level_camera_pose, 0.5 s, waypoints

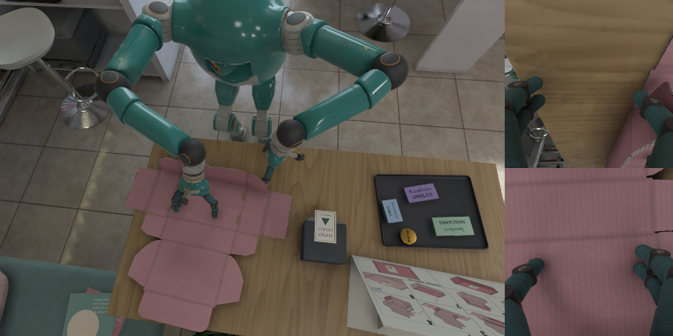R -229 870 201, -14 88 -46, -97 -4 22, 106, tips 0 -62 146, 12 61 147, -12 61 147. L 2 860 349, -26 97 3, -21 -2 -98, 105, tips 0 61 145, 12 -61 147, -12 -60 146. Base. Camera 891, -5 93 37, 100 5 0
R443717300486588454403496522106t500500500i500500500m500500500 L501715337474597503479498402105t500500500i500500500m500500500 B500500500

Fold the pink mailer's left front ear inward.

R443721300483588456403492522109t500497500m500499500 L486712331474597503479498402106
